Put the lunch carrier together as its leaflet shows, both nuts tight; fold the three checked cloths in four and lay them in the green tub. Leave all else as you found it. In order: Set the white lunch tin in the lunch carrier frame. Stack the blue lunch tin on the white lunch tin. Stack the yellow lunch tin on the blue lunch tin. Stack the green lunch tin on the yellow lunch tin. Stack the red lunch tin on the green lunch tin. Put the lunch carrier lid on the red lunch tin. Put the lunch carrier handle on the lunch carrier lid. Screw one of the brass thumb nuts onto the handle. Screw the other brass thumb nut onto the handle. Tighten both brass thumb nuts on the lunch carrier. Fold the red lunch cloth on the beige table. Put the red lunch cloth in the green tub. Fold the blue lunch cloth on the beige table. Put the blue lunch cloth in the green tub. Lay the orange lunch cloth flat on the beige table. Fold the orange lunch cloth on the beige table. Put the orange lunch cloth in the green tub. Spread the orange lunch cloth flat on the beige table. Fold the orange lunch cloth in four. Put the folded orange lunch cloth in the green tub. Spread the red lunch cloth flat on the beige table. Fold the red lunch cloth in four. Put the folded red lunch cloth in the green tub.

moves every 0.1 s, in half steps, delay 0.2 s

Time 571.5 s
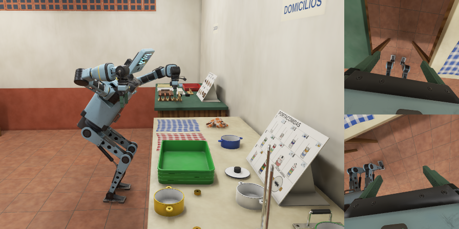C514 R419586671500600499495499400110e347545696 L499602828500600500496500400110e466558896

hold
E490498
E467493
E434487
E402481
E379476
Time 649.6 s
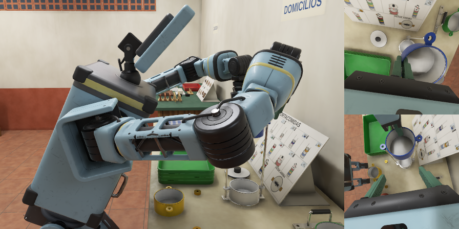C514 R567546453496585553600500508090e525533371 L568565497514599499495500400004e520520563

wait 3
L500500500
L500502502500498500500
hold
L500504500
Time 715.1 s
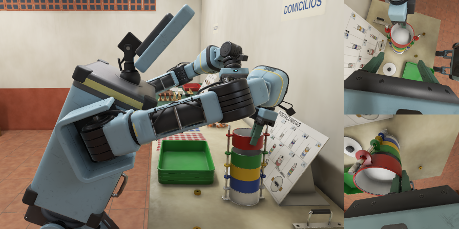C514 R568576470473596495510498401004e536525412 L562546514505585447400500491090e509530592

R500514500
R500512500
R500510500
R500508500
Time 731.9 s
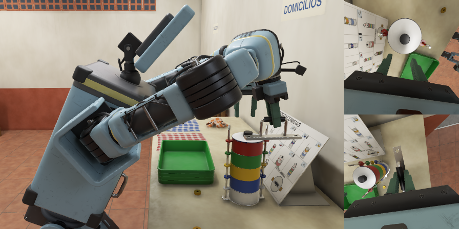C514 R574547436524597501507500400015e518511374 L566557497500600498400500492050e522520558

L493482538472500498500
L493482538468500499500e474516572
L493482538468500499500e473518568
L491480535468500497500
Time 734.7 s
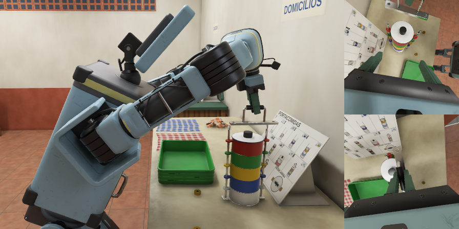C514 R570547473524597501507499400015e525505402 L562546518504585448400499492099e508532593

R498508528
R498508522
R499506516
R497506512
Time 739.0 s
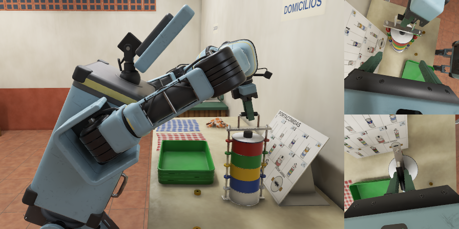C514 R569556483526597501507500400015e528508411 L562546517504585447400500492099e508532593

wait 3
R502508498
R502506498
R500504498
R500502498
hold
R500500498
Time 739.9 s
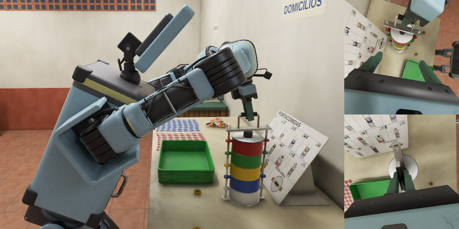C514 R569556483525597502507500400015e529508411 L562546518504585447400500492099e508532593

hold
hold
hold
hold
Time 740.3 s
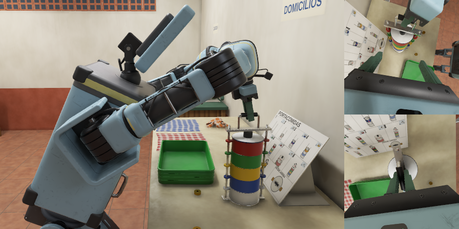C514 R569556483524597501507500400015e529508411 L562546518504585447400500492099e508532593

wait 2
R500498500500500502500
hold
R498500502500500502500
R498500502500500502500
hold
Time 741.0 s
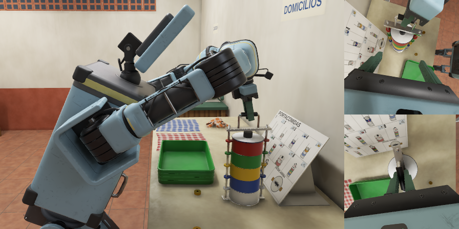C514 R569556483523597501507500400015e529508411 L562546517504585447400500492099e508532593

R500500500
R500502500
hold
R500502500
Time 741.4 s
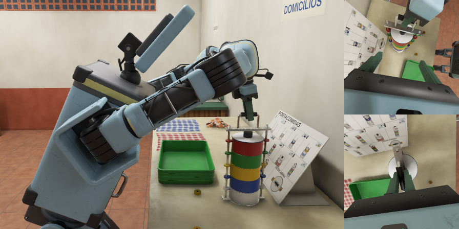C514 R569556483523597501507500400015e529509411 L562546517504585447400500492099e508532593

R500502500
R500502500
hold
hold
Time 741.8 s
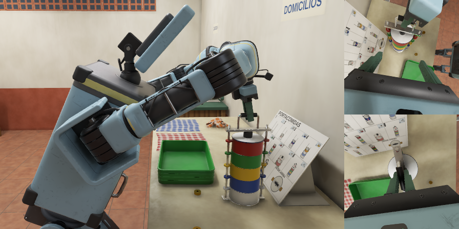C514 R569557483523597501507500400015e529509411 L562546517504585447400500492099e508532593

hold
R500500500
hold
R500502500
R500504500
R500504500e498496500
R500504498e498496500
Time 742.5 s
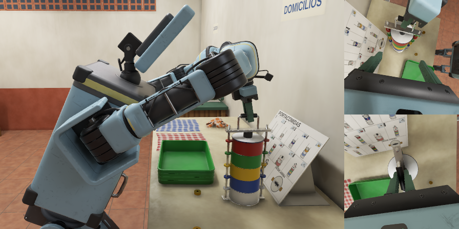C514 R569558483523597501507500400015e529509411 L562546517504585447400500492099e508532593

hold
R500504500
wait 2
R500504500500500502515
R500504500500500502531
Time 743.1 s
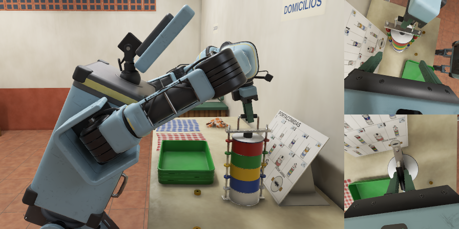C514 R569558483523597501507500400015e529509411 L562546517504585447400500492099e508532593

R500502500
R500498498
hold
R500498500
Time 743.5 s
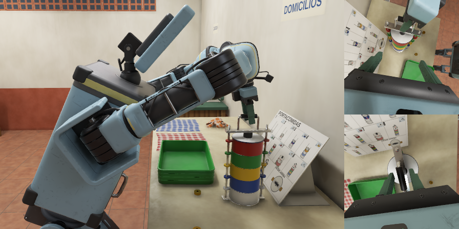C514 R569558483522598501507500400046e529509411 L562546517504585447400500492099e508532593

R496496500
R490494499
R478488498
R464482499
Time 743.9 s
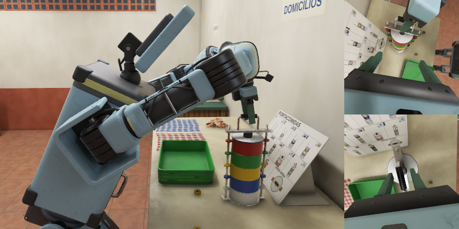C514 R568557483522598501507500400046e529508411 L562546518504585447400500492099e508532593

R450484502500500504500 L502502498496500498500
R437488505499498508500e488482495 L504504494494500500460
R425496508499498512500e488482499 L509508493488500499460
R421502510499500514500 L513508489484500499460
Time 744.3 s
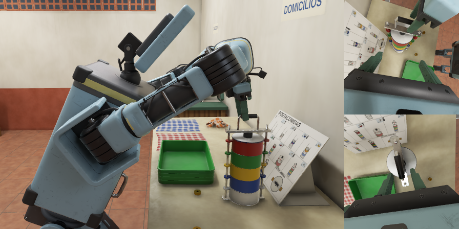C514 R560554483520598501507500400046e527505409 L562547517505584446400500492099e508533594

R449504508499500510500 L509508493490500499460
L504502496496500500460
R498502500 L500500500500500500471
L500500500
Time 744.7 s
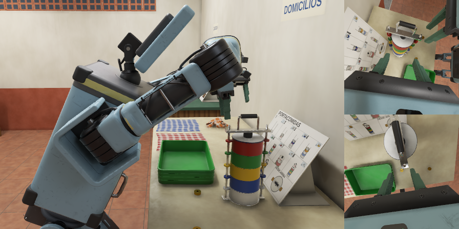C514 R547554485513599501507500400046e526504409 L564548515505579440400500492048e508536594

R500500500
hold
hold
R463504505500500506500 L509506493488500499500
R427508512499500514500 L517514483478500498500
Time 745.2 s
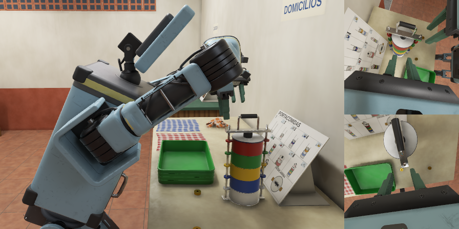C514 R547554485513599501508500400046e526504409 L564548515505580440400500492026e508536594

R419518516499498516500e499496510 L522518482474500498500
R427532512499498514500 L522516482472500498500
R447550508499500510500 L522516482472500498500
R465568507500500506500 L524516480474500498500
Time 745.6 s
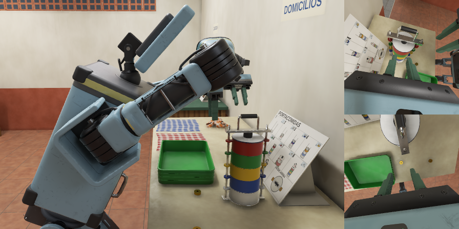C514 R533557487504600500508500400046e526503411 L568551512506569428400500492026e509544595

R482584505 L524514482474500498500
R492596503e519534512 L522514482472500498500e500536500
R496600504e519534514 L522516482474500498500
R496596504e521540516 L519514483474500498500
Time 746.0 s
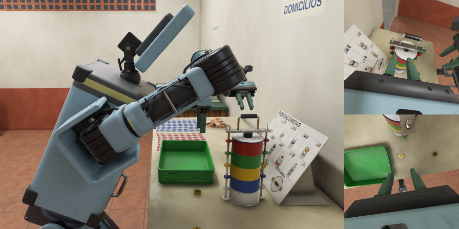C514 R526571488501600500508500400046e529508412 L572554508506555417400500492026e509551595

R496596502e521544520 L519514483474498498500
R496602504e521546520 L521516484474498498500
R496600504e518546522 L521512484474500498500
R496594504e516546521 L521514484474500498500
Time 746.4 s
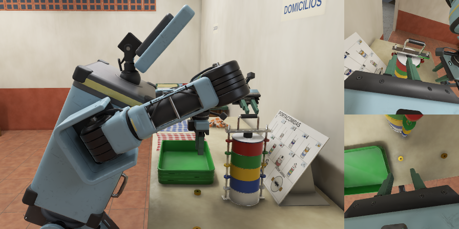C514 R525593489500600500508499400046e533517416 L577557505508538408400500492026e510559594

R496584502e512542523 L520516481474500498500
R496572502e511540519 L518514479476500498500
R496552502e507528515 L514514475482500499500
R500530502 L512512471488500497500
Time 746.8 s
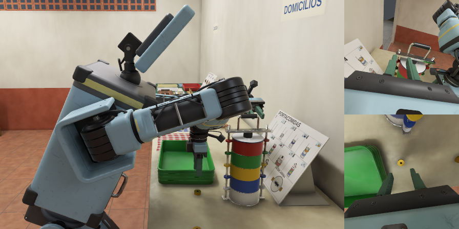C514 R525616490501600499508499400046e537529423 L582561500508517402400499492026e511571588

R500514500 L506514470494500500500
L502510472
L502506480
R500498500500500502500 L501504486
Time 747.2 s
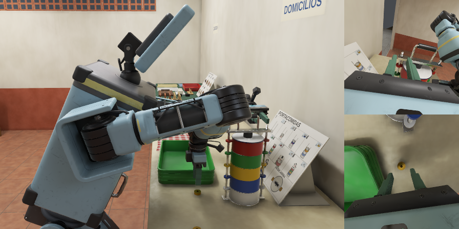C514 R524622490501600500508500400046e538531424 L584563494508509401400500492026e513575584

hold
hold
hold
R500506500 L500500498
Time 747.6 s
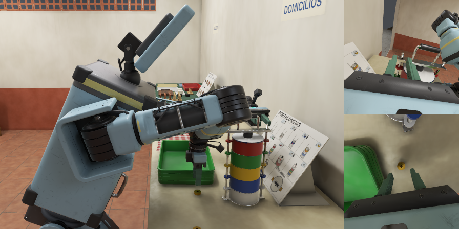C514 R524621490500600500508500400046e538531424 L584564492508509401400500492026e514575583

R500512500 L500500494
R502520500 L499498488
R504528500 L499496484
R504534500 L500498480
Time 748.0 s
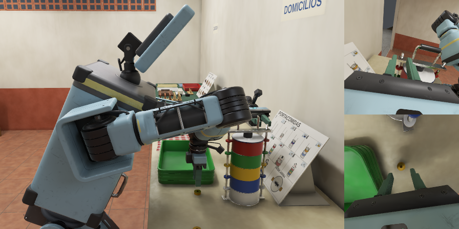C514 R524623490500600499508499400046e538532424 L584564491508509401400500492026e514575582

R504536500 L500498478
R504532500 L500498478
R502528500 L502498478
R502522500 L501500482
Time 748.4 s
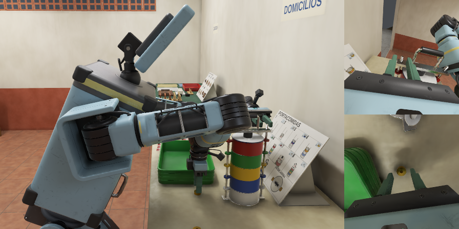C514 R525631490500600499508499400046e539538426 L584563486508509401400500492026e516575580

R500516500 L501500484
R500508500e500500504 L501500490
R500504500e500498502 L500500494
Re500498500
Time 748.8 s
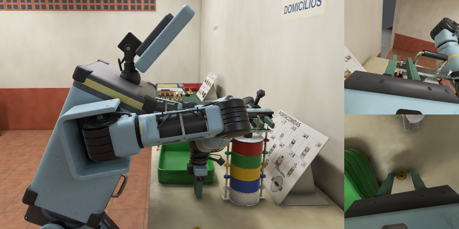C514 R526635490500600499508499400046e539540426 L584563482508509401400500492026e517576577

hold
hold
R500502500500500500486 L500500500498500500488
hold
L500500500500500500500
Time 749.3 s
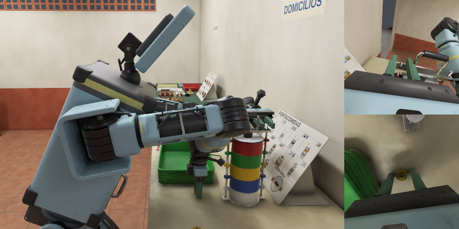C514 R526635490500600500508500400046e539540427 L584563482508509401400500492026e517576577

hold
R500500500500500500492 L500500500500500500494
hold
L502500500500500500497
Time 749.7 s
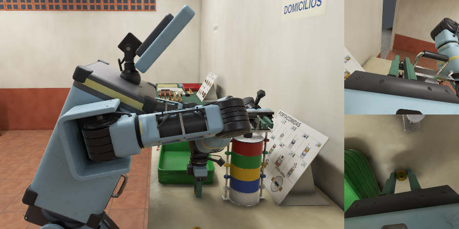C514 R526635490500600500508500400027e539540427 L584563482508509401400500492008e517576577

hold
R500500500500500500490
hold
hold
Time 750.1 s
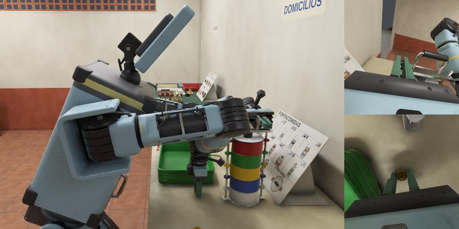C514 R526635490500600499508499400027e539540427 L584563482508509401400500492007e517576577

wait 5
R500492500
R500482500
R500468500
R500454500
R502436496500498500500e493454485
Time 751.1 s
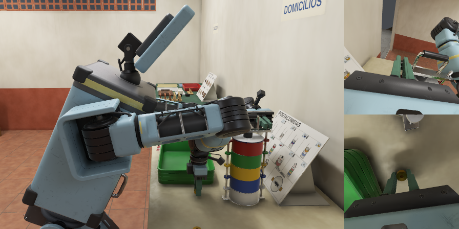C514 R525634490500600500508500400027e539539426 L584563482508509401400500492007e517576577

R500424494500496500500
R499414492500494500500
R499408490500492500500
R501404490500492500500
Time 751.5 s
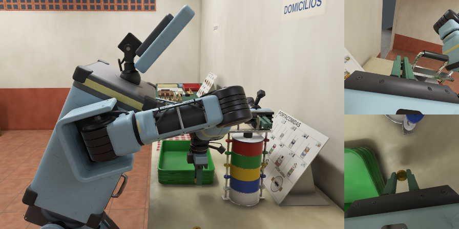C514 R525618489500600500510500401027e537528421 L584563482508509401400500492007e517576577

R499402488498492502500e482450472
R499404488498492502500e480450472
R501408490500490500500e480456474
R503414490500486500500e482464474
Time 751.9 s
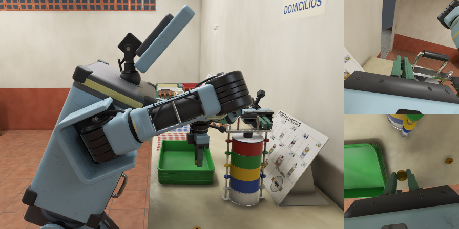C514 R525599487500600500516500401027e534520415 L584563482508509401400500492007e517576577

R505420490500480500500e484472479
R507430493500476500500e487480481 Le500494504
R509436493500470500500e491486485
R511440493500468500500e491486487
